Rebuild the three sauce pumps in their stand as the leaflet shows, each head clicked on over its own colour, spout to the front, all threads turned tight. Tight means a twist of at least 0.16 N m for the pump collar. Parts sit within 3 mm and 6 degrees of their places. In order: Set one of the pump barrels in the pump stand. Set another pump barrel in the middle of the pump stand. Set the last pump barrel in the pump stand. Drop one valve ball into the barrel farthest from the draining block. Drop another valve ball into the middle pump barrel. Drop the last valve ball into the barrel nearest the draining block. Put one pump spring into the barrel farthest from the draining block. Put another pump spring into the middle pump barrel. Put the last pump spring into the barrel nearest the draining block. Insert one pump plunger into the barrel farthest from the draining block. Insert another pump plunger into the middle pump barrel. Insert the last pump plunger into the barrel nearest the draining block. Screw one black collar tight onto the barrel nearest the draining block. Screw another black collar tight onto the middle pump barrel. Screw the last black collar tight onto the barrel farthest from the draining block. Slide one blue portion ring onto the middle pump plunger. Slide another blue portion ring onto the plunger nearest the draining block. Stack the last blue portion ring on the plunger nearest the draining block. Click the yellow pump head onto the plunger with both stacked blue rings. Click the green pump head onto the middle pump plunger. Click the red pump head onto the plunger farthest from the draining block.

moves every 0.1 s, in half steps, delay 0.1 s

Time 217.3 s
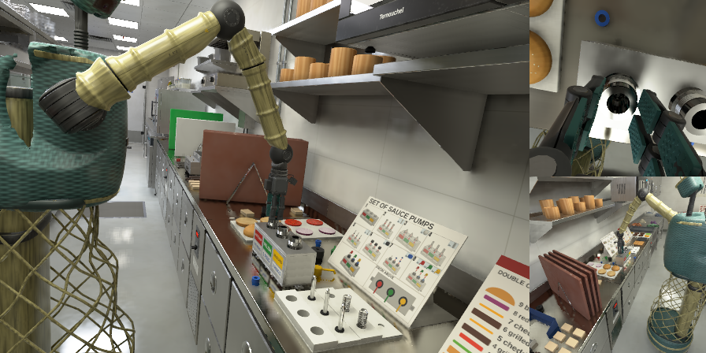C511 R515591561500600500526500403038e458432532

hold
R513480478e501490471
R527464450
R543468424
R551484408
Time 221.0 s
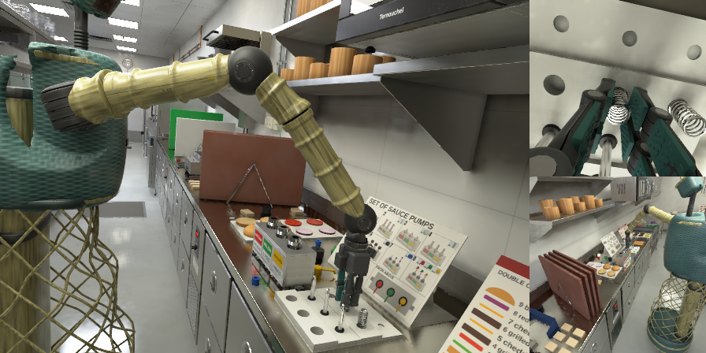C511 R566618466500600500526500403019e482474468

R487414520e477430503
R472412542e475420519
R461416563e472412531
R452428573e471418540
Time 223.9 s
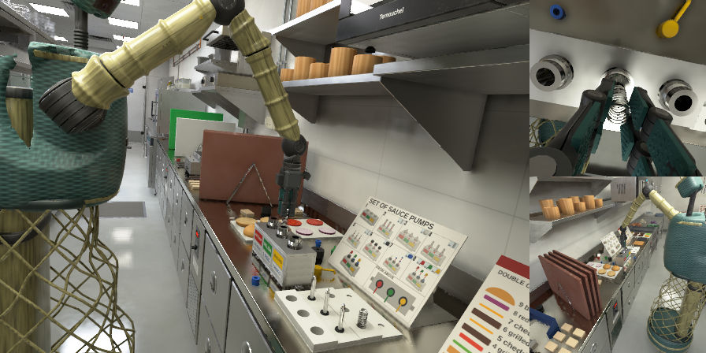C511 R524580538500600500526500403019e458425513

hold
R498506501
R496510502
R498512501
R498512501
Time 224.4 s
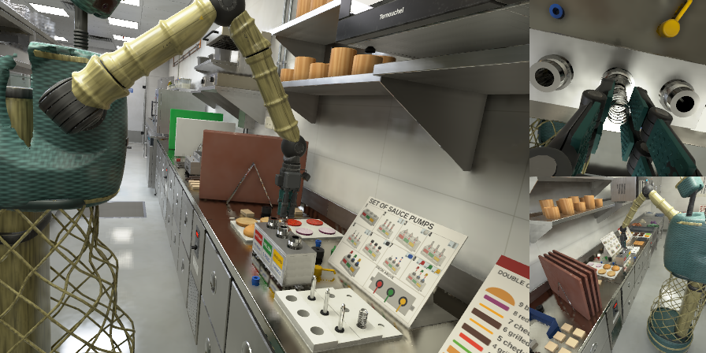C511 R523581538500600500526500403019e459426513

R498512501
R498512501
hold
hold
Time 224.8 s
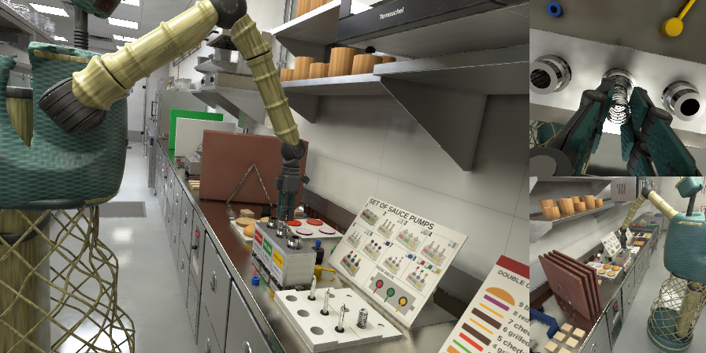C511 R523584538500600500526500403019e460428514

R500498500
hold
hold
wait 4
R498514501
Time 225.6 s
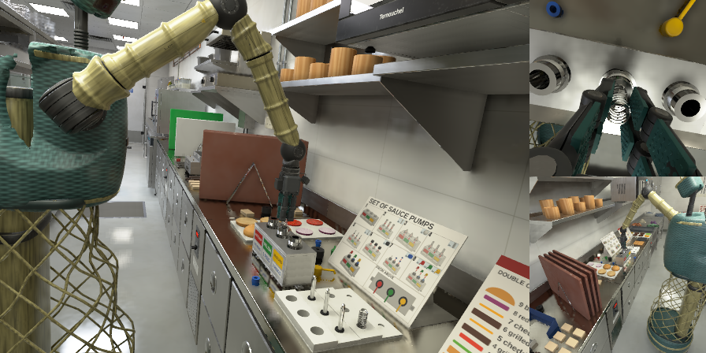C511 R523584538500600500526500403019e460428514

R498526501
R501530502
R500526500500500500519
R498514501
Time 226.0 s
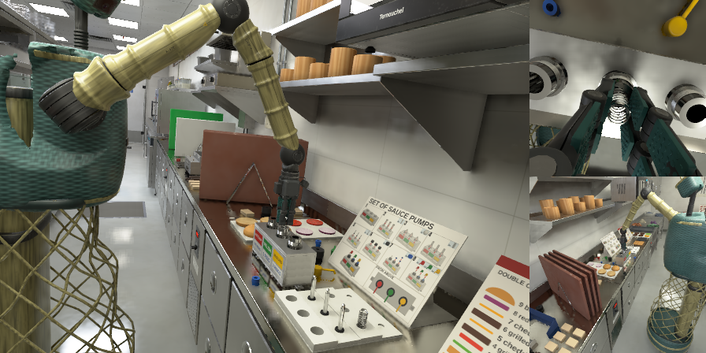C511 R523589538500600500526500403019e462431515

hold
hold
hold
hold
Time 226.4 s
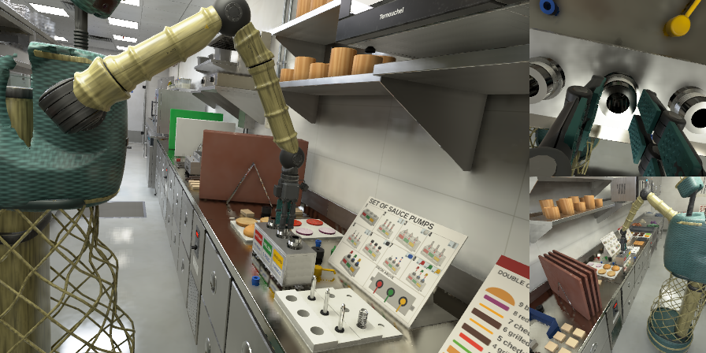C511 R523591538500600500526500403038e463432515

R513482478
R526464453
R538468429
R547486414
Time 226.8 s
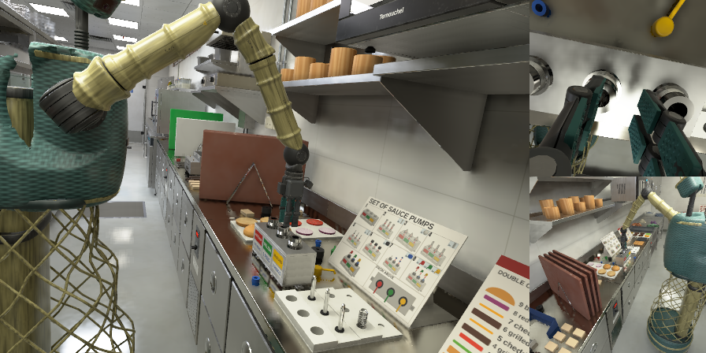C511 R527586532500600500526500403038e462430511

R553498407
R555502407500500500503
R552504410
R551504408499500498504e518528432
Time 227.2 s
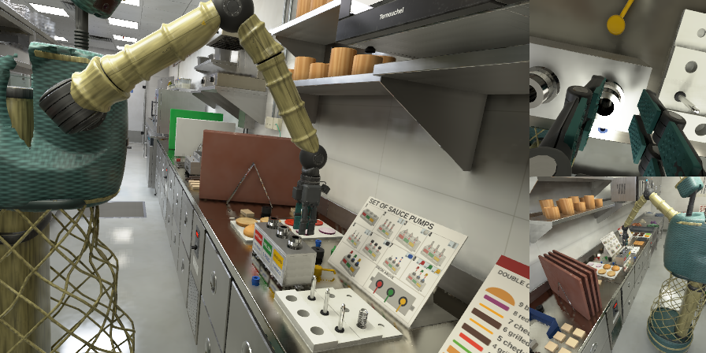C511 R539586511500600501526501403040e466433495

R551506408e516532433
R553508407e516534438
R552514410e518540443
R552518410
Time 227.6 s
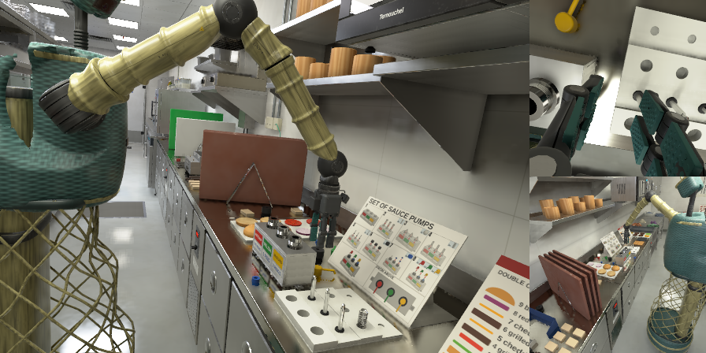C511 R550587491500600501526501403042e469440481

R550528411498500501503
R547532414
R545538415499500498500
R545542413
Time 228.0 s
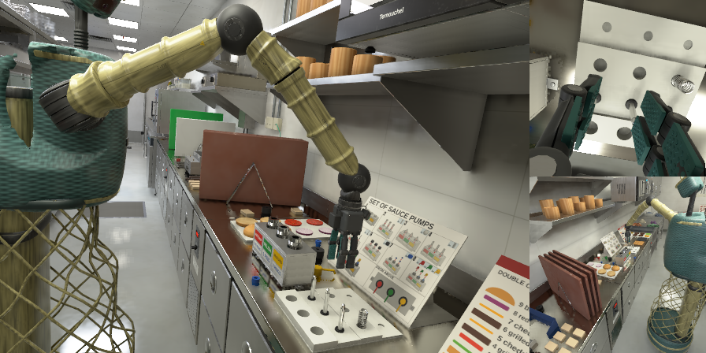C511 R561594472499600500526500403045e474451469

R543544416
R543548420
R535560436
R524568453
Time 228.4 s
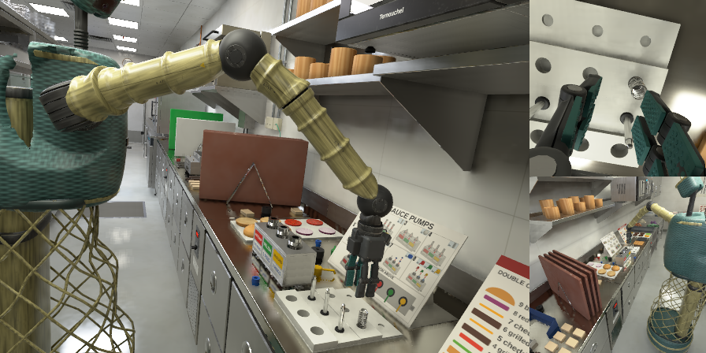C511 R570604453499600500526501403045e478467460

R512566476
R503552497
R498530505
hold
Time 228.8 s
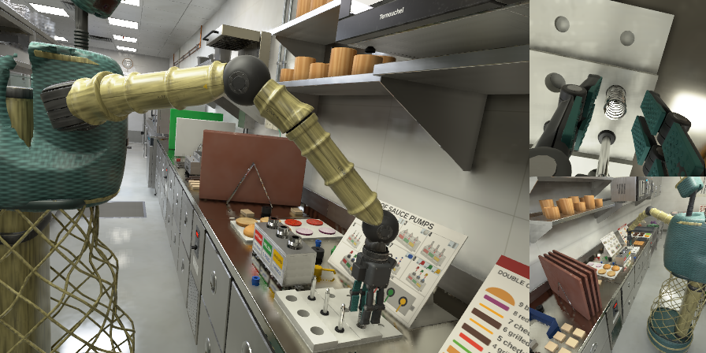C511 R573617448499600500526500403045e481481457

hold
hold
hold
hold
